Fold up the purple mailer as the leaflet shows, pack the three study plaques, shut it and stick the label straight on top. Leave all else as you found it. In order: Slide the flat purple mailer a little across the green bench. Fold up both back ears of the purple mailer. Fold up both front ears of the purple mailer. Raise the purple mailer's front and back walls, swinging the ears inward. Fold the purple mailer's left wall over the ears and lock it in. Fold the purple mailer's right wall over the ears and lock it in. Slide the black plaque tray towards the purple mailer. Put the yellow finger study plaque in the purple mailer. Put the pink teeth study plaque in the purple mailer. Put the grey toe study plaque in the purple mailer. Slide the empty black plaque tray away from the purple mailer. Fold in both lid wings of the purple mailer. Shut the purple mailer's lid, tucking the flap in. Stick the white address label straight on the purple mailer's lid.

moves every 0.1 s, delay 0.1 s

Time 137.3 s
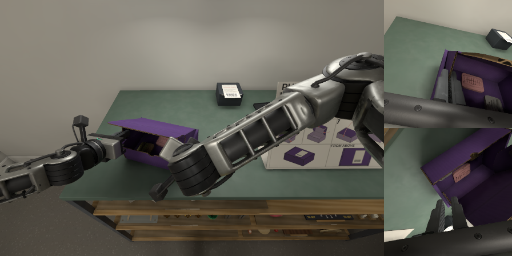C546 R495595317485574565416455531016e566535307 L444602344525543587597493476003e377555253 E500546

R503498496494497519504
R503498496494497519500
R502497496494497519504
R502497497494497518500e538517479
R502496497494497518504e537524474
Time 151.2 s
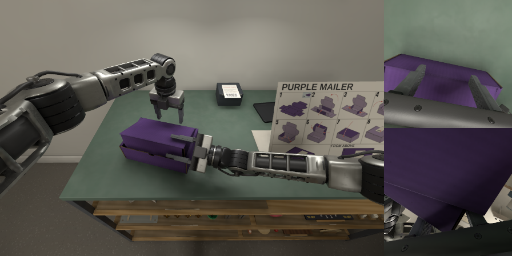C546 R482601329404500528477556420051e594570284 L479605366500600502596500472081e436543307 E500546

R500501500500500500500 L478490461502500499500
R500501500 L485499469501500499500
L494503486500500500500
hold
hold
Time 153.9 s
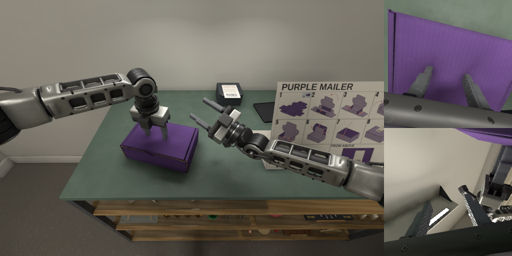C546 R506581357424480562435535432056e601572277 L469607345502600505596500472044e411546298 E500546

R518486536494515511496 L516463512498500501486e519478512
R520489535493514511500 L522470518497500501500e530484514
R521492533493514511497 L525477520497500500500
R522495531492514511500 L517488513498500500500
R523498529491513511496e476520494 L506496505
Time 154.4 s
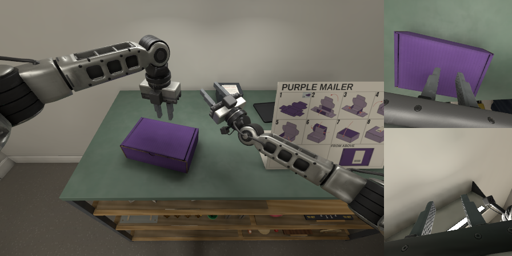C546 R516575375448475582415512449049e592580276 L479592353501600500596499472030e423538305 E500546

R523500527491512510500
R523503525491512511497 L500500500
R524505523491512511500
R524507522490511511496
R523510520490511511500
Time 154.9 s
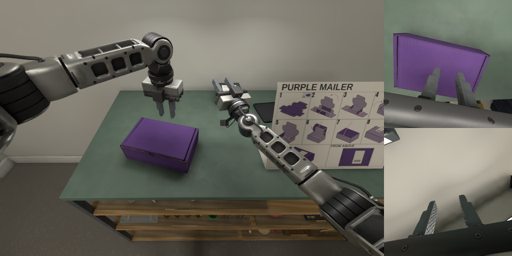C546 R529576389471482594406487469038e581588275 L480591354500600500596500472030e426537305 E500546

R522512518489510512500
R521515515488509512500
R521516513488509511500
R519519511488509511500
R517520509489508512497
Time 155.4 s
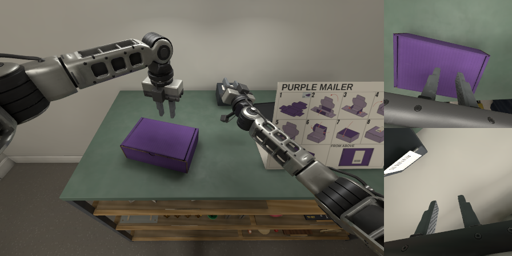C546 R540584398490498600408463490038e580585279 L480591354500600500596500472030e426537305 E500546

R515522507489507513500
R514523506488506513500
R512523504488506513500
R510524503488506513500
R508526501488505514500
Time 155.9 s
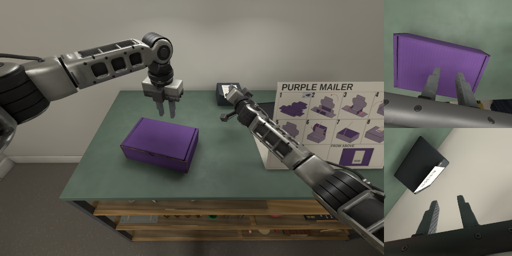C546 R548596401501518598419442511035e579583281 L480592354500600500596500472030e426537305 E500546

R505524500489504513500
R503515499493502508500
hold
hold
hold
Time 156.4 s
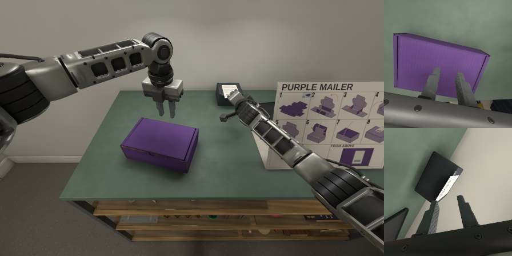C546 R550604401501531595429433523035e578582283 L480592354500600500596500472030e426537305 E500546

hold
hold
L500501501
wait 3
R500502502501502507500
R500503503501504514500
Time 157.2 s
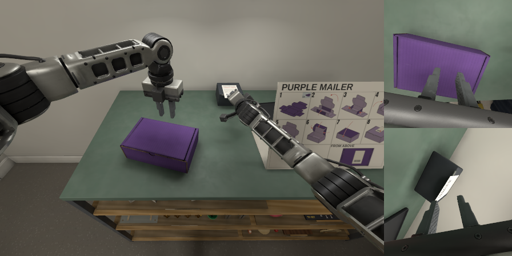C546 R550603401501531595430432523035e578582283 L480592354500600500596500472030e426537305 E500546

R499505503501505517500
R500503502502505517500
R500504502502505517500
R500504502502505517500
R499504503502505517500
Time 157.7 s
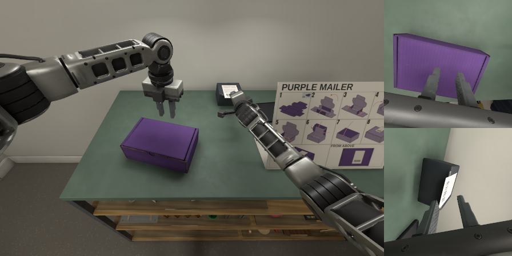C546 R550605403501528596456414525035e573586281 L480592354500600500596500472030e426537305 E500546

R499504502502505517497
R500504502501505517500
R500504502501505517500
R500504502502505517500
R500504503502504515494
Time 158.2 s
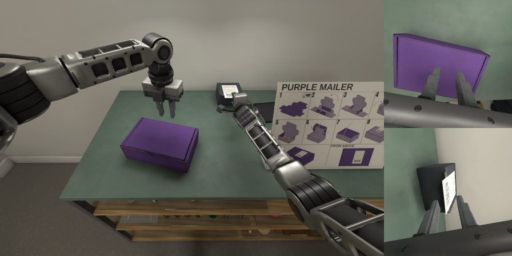C546 R550608404501526597488404525032e565588280 L480592354500600500596500472030e426537305 E500546

R501505509501503509500
R501504515501501503496
R500504515500500501500
R500502510
R500501505
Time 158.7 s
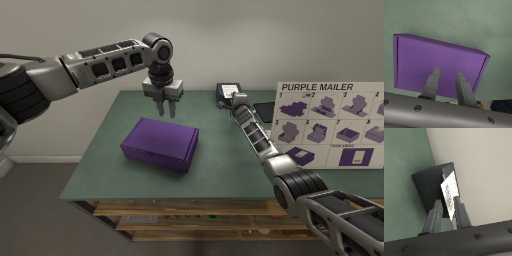C546 R550610409501524597500403524022e558585285 L480592354500600500596500472030e426537305 E500546

hold
hold
R500500500500500500478
hold
hold
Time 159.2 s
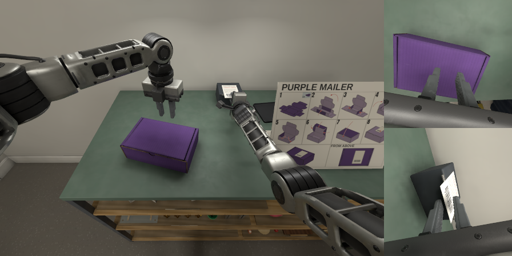C546 R550610410501524597500403524005e557584286 L480592354500600500596500472030e426537305 E500546

hold
hold
Re504500501
Re509499502
Re511498502
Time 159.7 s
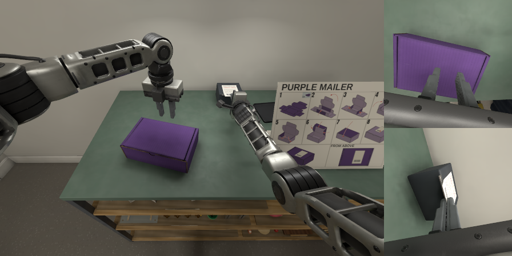C546 R550609410501523597500403523000e557584286 L480592354500600500596500472030e426537306 E500546

Re512496503
Re512495504
Re513494504
Re513494505
Re512493505
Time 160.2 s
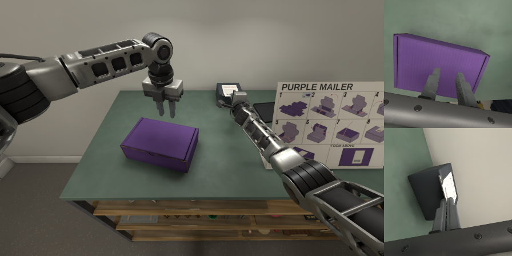C546 R550609410501523597500403523000e563582288 L480592354501600500596500472030e426537306 E500546

Re511492505
Re511491506
R500504499e511491505
R501499495e514495501
R500491490e520499495
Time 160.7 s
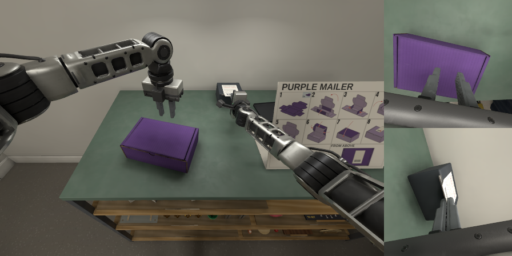C546 R550609410501523597500403523000e569578290 L480592354501600500596500472030e426537305 E500546

R497479477e532503487
R492471469e536502484
R482476464
R471483463 L500500500
R464490464501502499500
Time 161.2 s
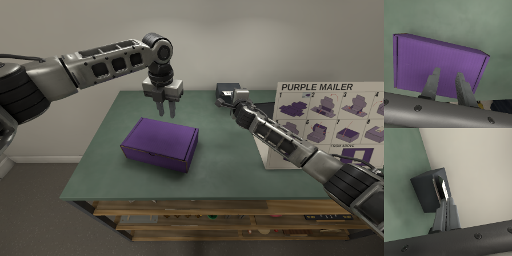C546 R544598396501524597500403524000e583579284 L480592354500600500596500472030e426537305 E500546

R462494466502505499500
R461496467502506500500
R461496467502506500500
R461496467503505500500
R461496466503505500500e472513495
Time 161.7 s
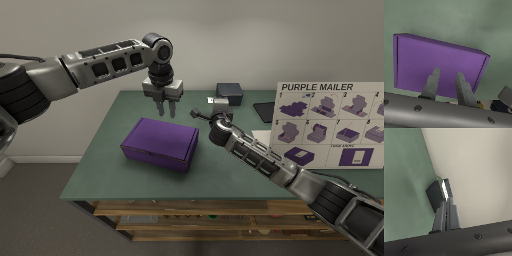C546 R525595378509522597501402522000e576587278 L480592354500600500596500472030e426537305 E500546

R461497466502506500500
R461497467502506499500
R461498467502505499500
R462499466502505500500
R462502466502505500500
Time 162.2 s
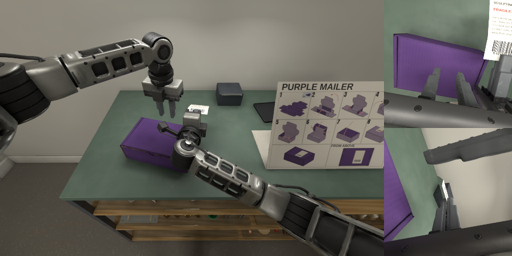C546 R504593360519518597503402517000e559593275 L480591354500600500596500472030e426537305 E500546

R461503466502506500500
R461505467502506500500e461499491
R461506467502505499500e463495494
R462508467e466492496
R464507469e471490500
